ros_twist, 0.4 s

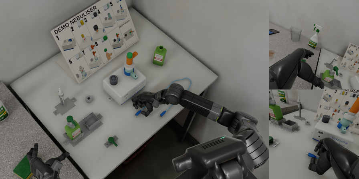R 464 -172 15, -8 42 -91, 98 17 0, 12, tips 17 28 106, 17 66 108, 6 43 74, -10 41 66, -21 39 59. L 439 261 232, 53 -63 -57, -77 -64 0, 96, tips 15 12 123, 21 -106 124, 4 -106 125, -13 -107 122, -28 -104 102. Base. Camera -30 298 1322, 39 -34 -85, -60 -80 5

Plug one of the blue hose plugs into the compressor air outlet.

right_twist: {linear: {x: -0.002, y: 0.013, z: -0.039}, angular: {x: 0.00, y: 0.00, z: 0.00}}
right_gripper: {position: 0.003}
right_thumb: {thumb_x: 0.000, thumb_y: 0.012, thumb_z: 0.000}
right_index: {index_x: 0.001, index_y: -0.021, index_z: 0.001}
right_middle: {middle_x: 0.000, middle_y: 0.000, middle_z: 0.000}
right_ring: {ring_x: 0.000, ring_y: 0.000, ring_z: 0.000}
right_little: {little_x: 0.000, little_y: 0.000, little_z: 0.000}
left_twist: {linear: {x: -0.001, y: 0.000, z: 0.000}, angular: {x: 0.00, y: 0.00, z: 0.00}}
left_gripper: {position: 0.096}
left_thumb: {thumb_x: 0.000, thumb_y: 0.000, thumb_z: 0.000}
left_index: {index_x: 0.000, index_y: 0.000, index_z: 0.000}
left_middle: {middle_x: 0.000, middle_y: 0.000, middle_z: 0.000}
left_ring: {ring_x: 0.000, ring_y: 0.000, ring_z: 0.000}
left_little: {little_x: 0.000, little_y: 0.000, little_z: 0.000}
cmd_vel: {linear: {x: 0.000, y: 0.000}, angular: {z: 0.000}}
